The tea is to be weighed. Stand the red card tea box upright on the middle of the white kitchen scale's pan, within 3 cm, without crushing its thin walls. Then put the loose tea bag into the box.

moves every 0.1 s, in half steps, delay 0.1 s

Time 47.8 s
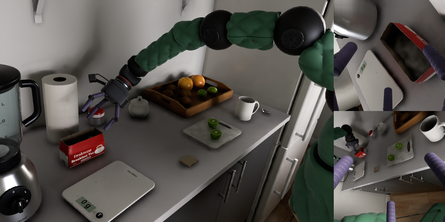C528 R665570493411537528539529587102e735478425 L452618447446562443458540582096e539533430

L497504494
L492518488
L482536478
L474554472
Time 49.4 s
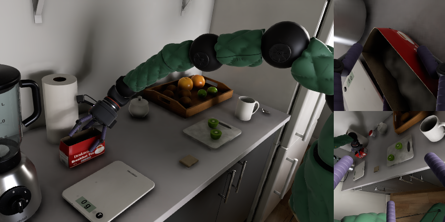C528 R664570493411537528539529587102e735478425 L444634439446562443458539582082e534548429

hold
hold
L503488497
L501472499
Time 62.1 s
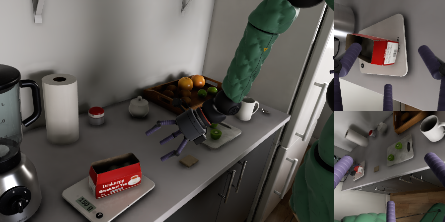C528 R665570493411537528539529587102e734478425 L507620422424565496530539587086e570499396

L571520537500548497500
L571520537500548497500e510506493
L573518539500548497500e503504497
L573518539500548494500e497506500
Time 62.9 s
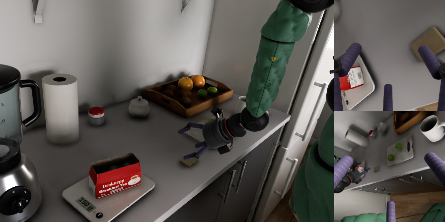C528 R665570493411537528539529587102e734478425 L533628438438569539576538553086e573501394

L545512524500530497500e480508511
L528506515501518499500
hold
L506498500501504499500
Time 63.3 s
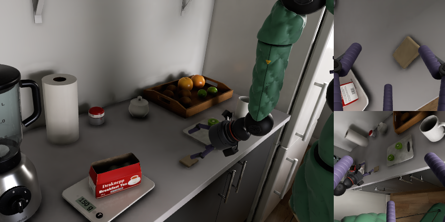C528 R665570493411537528539529587102e734478425 L541631442447569548584537540086e570503396

hold
hold
hold
L493512501
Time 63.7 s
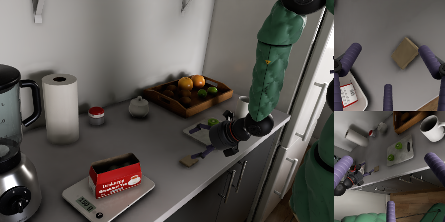C528 R665570493411537528539529587102e734478425 L541631442448569549585536539086e570503396

L486528508500498500500
L480546514e461550532
L476552518e452556537
L478548515
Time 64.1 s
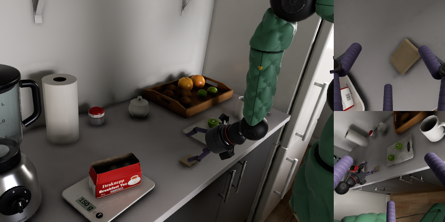C528 R665570493411537528539529587102e734478425 L539636444447569549584536540086e567507398

L484536512
L490524507
L494518506
L497510503
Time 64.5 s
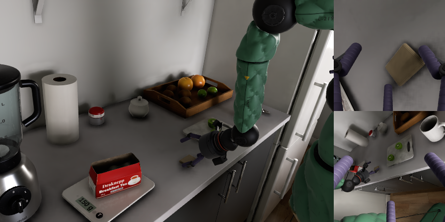C528 R665570493411537528539529587102e734478425 L535643446447569549584536540086e561515402

hold
hold
L501498499500500500487
hold
hold
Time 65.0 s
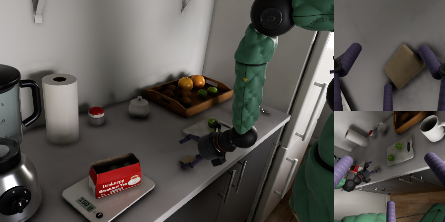C528 R665570493411537528539529587102e734478425 L535645447447570549584536540086e560516403

hold
L499498499
hold
L499498499501500501487
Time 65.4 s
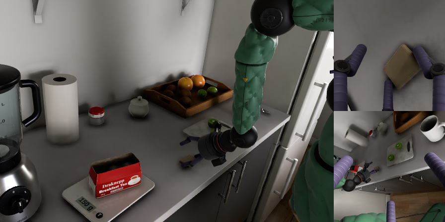C528 R665570493411537528539529587102e734478425 L535645447448570549585536540073e560516403

hold
hold
hold
hold
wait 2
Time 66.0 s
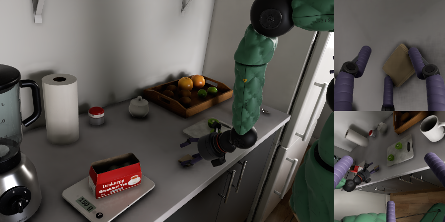C528 R665570493411537528539529587102e734478425 L535645447447569549584536540060e560517403

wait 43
L501494499
L501482499
L501466499
L500448497
L502440496
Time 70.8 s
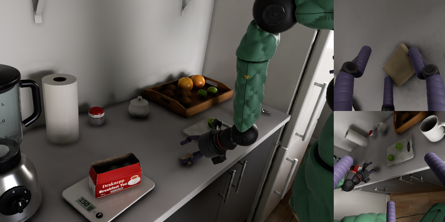C528 R665570493411537528539529587102e734478425 L535641447447569549584536540060e561514403

L500444497
L501458499
L500474500
hold
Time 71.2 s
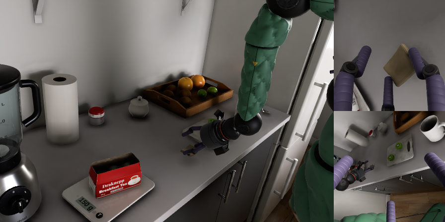C528 R665570493411537528539529587102e734478425 L535633447447569549584536540060e565506400

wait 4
L500498497
L499498499
hold
hold
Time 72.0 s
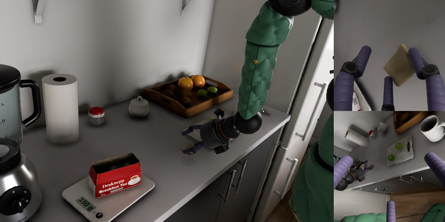C528 R665570493411537528539529587102e734478425 L535632447447569549584536540060e565505399

L500498497
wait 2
L489484491493502501500
L474468481484502504500
L448446466474504505500
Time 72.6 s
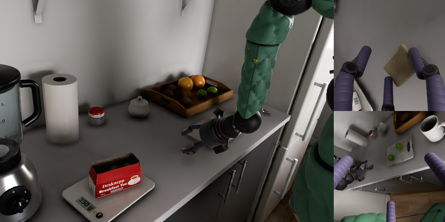C528 R665570493411537528539529587102e734478425 L534631446447570548584538538060e565504399

L432434452469504505500
L415428443465506501500
L408432438466504496500
L403440435469504491500
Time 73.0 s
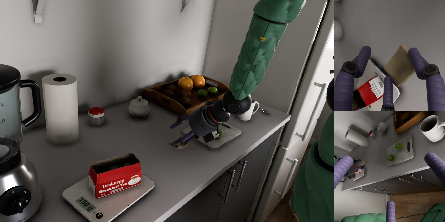C528 R665570493411537528539529587102e734478425 L521621438447577536585545528060e569493394

L401452434473504487500
L414466444481504485500
L430480453488502484500e502504490
Re499502501 L443488458490502487500e526532486
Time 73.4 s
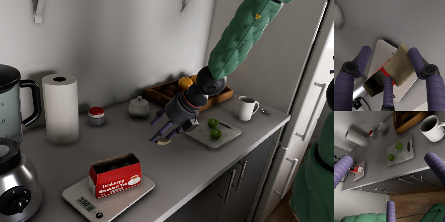C528 R665570493411537528539529587102e734478425 L507613429453585526588543520060e570485390

L449490458493502487500
L438488449496504484500
L417488441500508480500
L400490435506514478500
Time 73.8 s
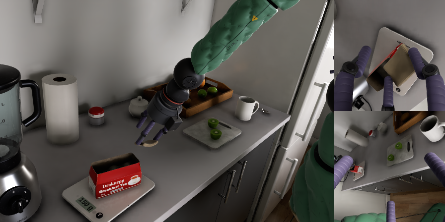C528 R665570493411537528539529587102e734478425 L495611420463590523593534516060e573491388

L396494434512520478500
L415514446513518482500
L444540462509512489500
L476560481506506494500
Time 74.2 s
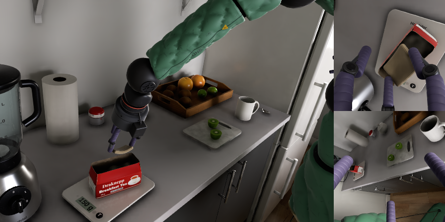C528 R664570493411537528539529587102e735478425 L478613410478592532598521508060e560499386

L493562493
L500560497
L503556497499500501500
L503550497
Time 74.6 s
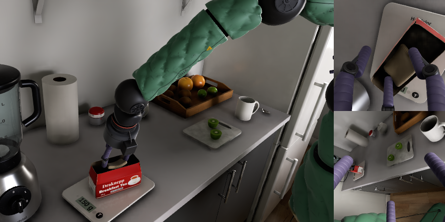C528 R665570493411537528539529587102e735478425 L476624408480592534598519507060e553508385

L503544497
L504530499
hold
L501500499
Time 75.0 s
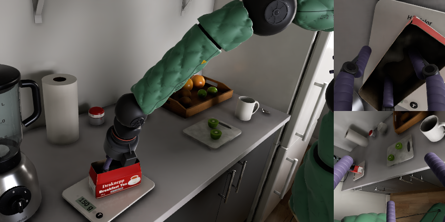C528 R664570493411537528539529587102e735478425 L476632408480592533598519506060e550513385

hold
hold
L501498499500500500507
Le504506502
L501496499
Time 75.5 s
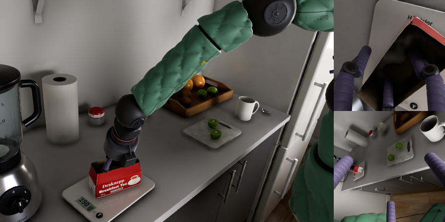C528 R665570493411537528539529587102e735478425 L476632408480592533598519507060e550514385

hold
hold
hold
L503496497501500501508
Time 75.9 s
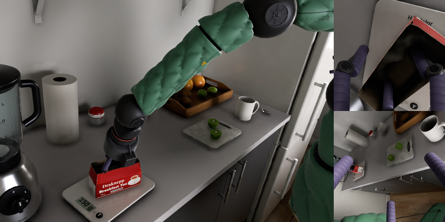C528 R665570493411537528539529587102e735478425 L476632408480592533598519507067e550514385

hold
hold
L501486499500500500500
L501468499
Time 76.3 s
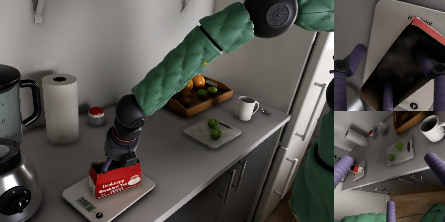C528 R664570493411537528539529587102e735478425 L476632408479592533598520507075e550514385

L501442499
L503416497
L521404493
L543404490
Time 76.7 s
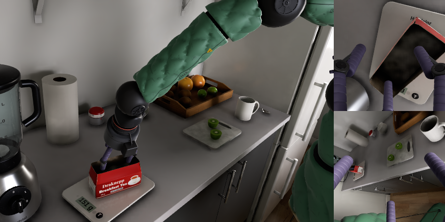C528 R664570493411537528539529587102e735478425 L476622408479592533598520507075e553509385

L568414485
L585426482
L592436481
L590446481
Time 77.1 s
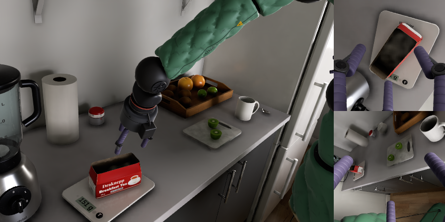C528 R665570493411537528539529587102e735478425 L488607406479592533598520507075e565496384

L573456483e572466498
L554468487e554482498
L533480494
L516490496
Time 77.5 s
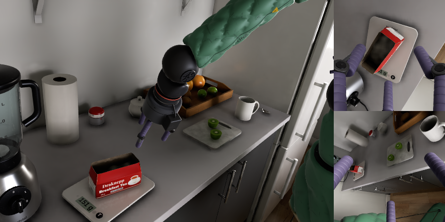C528 R665570493411537528539529587102e735478425 L500600404479592533598520507075e579489384

hold
hold
hold
hold
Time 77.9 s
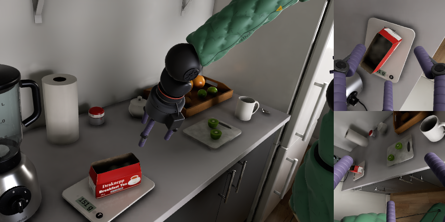C528 R665570493411537528539529587102e735478425 L501600404479592533598519507075e581489384

hold
hold
hold
hold
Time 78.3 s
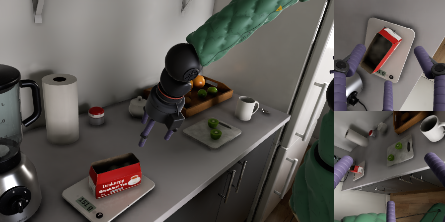C528 R665570493411537528539529587102e735478425 L501599404480592533598519507075e581489384

hold
hold
